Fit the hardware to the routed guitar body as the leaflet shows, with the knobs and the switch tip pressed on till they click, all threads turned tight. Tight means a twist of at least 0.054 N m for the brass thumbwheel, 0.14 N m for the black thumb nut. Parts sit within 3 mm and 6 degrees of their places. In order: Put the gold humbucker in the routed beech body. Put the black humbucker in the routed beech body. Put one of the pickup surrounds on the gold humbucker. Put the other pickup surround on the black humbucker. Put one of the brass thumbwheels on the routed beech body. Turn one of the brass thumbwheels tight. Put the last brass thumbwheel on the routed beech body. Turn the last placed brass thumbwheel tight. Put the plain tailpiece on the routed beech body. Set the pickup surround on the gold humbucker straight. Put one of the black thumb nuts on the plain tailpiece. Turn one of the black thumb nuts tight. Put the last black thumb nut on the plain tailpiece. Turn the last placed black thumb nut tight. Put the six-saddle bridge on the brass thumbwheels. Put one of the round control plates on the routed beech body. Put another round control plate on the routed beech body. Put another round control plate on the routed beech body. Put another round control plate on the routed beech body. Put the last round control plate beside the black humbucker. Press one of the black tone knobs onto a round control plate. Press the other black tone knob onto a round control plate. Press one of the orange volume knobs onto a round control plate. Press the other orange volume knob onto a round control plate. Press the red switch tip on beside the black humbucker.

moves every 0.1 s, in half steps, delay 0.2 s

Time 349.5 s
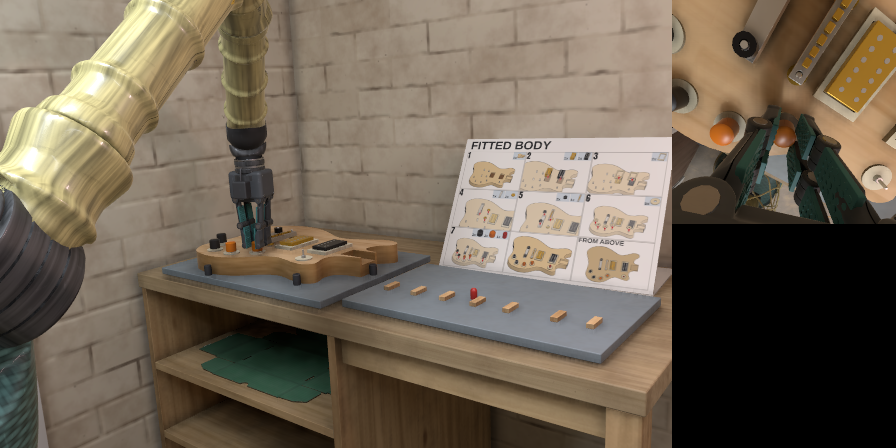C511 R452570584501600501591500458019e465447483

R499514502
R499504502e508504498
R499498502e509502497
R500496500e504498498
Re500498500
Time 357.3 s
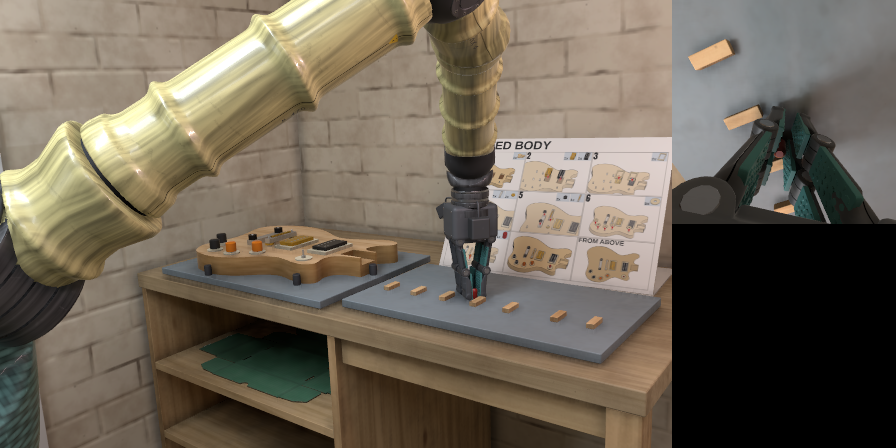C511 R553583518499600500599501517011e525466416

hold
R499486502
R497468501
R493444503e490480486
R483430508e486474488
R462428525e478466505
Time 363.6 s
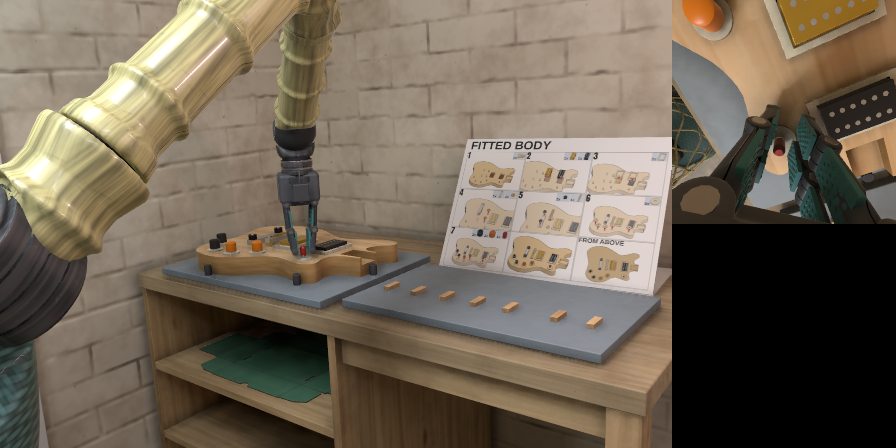C511 R477570567500600500599500517021e492450465

hold
R498488499
R501472498
R506452494
R515440488500500500515
R536438474
R558442462500500500526e527486437
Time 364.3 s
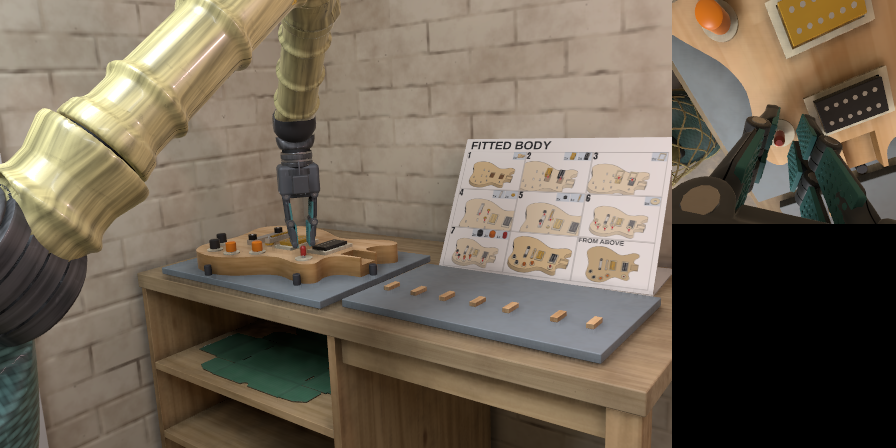C511 R479563566500600500599500517021e491446460

R571446453e535490432
R573450450500498500512e532492433
R571452451e528492435
R570454452498500499500e523496439
R563460458e520496448
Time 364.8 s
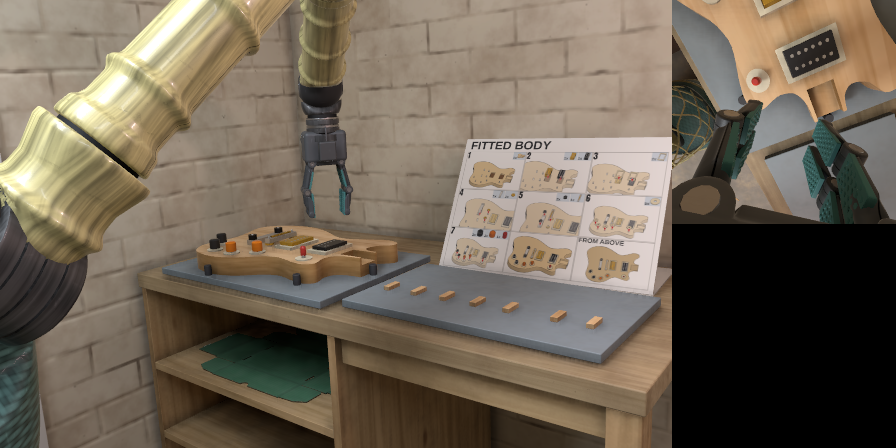C511 R496548555500600501598500518060e500443441

R551468466e516498458
R537476476
R522484485
R509494494
hold
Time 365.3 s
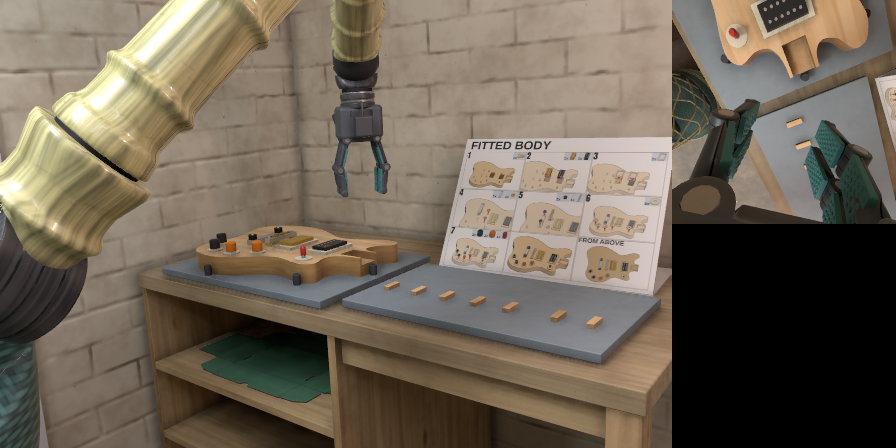C511 R510538546500600500598500517060e504443431

hold
hold
R500498500
hold
hold
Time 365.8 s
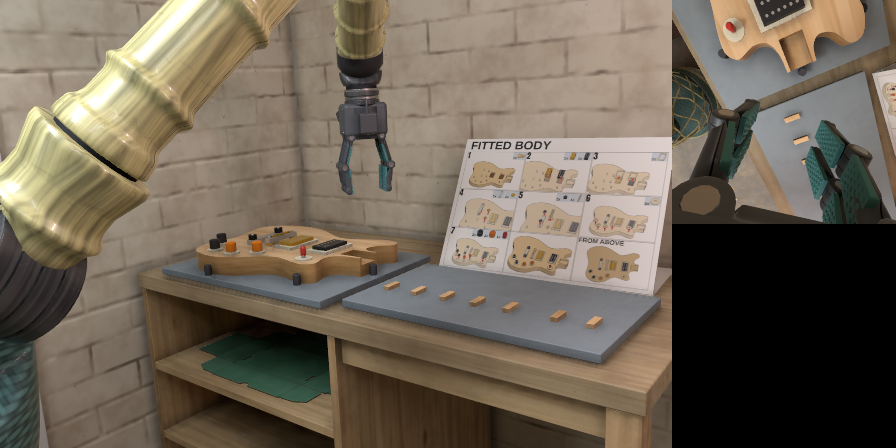C511 R511538545500600500598500517060e504443431

hold
hold
hold
hold
hold
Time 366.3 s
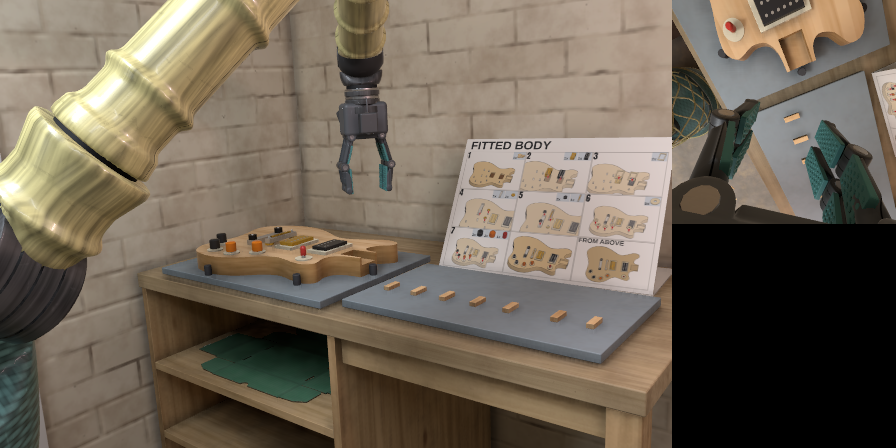C511 R511538545500600500598500517060e504443431

done
